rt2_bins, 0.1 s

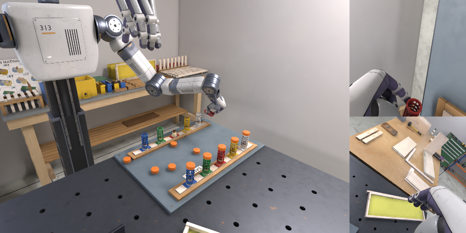R 635 30 1336, 0 0 -100, 100 0 0, 96, tips 15 -12 123, 21 106 124, 4 106 125, -13 107 122, -28 104 102. L 413 571 935, -59 5 -80, -36 -91 21, 10, tips 15 -28 124, 17 -63 125, 6 -44 69, -10 -40 62, -21 -39 56. Base. Camera 1039 -214 1378, -69 59 -43, 65 76 1

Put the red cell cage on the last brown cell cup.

0 128 128 128 128 128 128 0 128 128 128 128 128 128 128 128 128 128 128 128 128 128 128 128 120 141 121 111 109 255 128 128 128 128 128 128 128 128 127 128 128 127 128 128 128 128 128 128
